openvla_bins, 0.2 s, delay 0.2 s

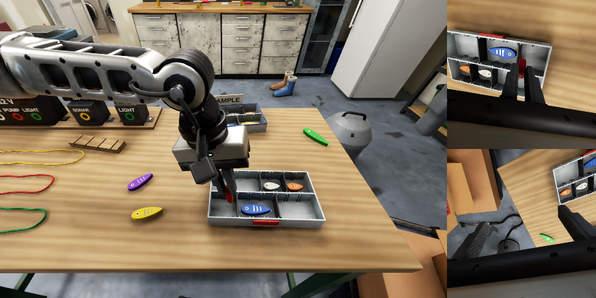R 308 -23 214, 0 71 71, -98 -13 13, 110. L 7 73 350, 25 75 61, -95 8 29, 11. Base. Head 6 45. Camera 1222, 0 -71 -70

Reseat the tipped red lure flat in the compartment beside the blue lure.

128 128 128 128 128 128 255 125 127 129 130 129 127 20 128 128 128 128 128
